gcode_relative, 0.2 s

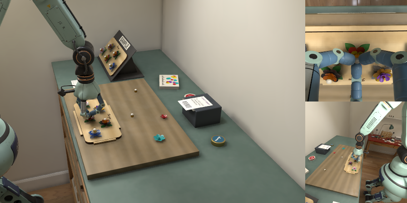R 339 -45 50, 0 1 -100, 51 86 1, 6, tips 0 -11 131, 10 7 132, -9 6 131. Base. Camera 172 -1209 761, 30 82 -49, 94 -33 1

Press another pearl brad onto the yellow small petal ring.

G91 G1 X0.0 Y0.0 Z5.6 A0.0 B0.0 C0.0 S0.0
